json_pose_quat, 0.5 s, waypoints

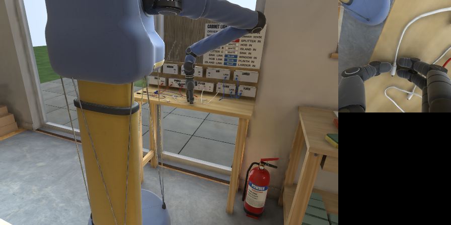R 506 -242 853, 3 -9 -100, 92 39 -1, 13, tips 0 -18 158, 15 17 159, -15 17 160. Camera -963 -661 1377, 86 34 -37, 38 -93 1
{"arm": {"position": [0.506, -0.242, 0.853], "rotation": [0.038, 0.550, 0.834, -0.029], "gripper": 0.013, "thumb": [0.000, -0.018, 0.158], "index": [0.015, 0.017, 0.159], "middle": [-0.015, 0.017, 0.160]}}

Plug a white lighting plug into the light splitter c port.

{"arm": {"position": [0.505, -0.240, 0.853], "rotation": [0.038, 0.551, 0.833, -0.030], "gripper": 0.015, "thumb": [0.000, -0.019, 0.158], "index": [0.015, 0.019, 0.161], "middle": [-0.015, 0.017, 0.161]}}
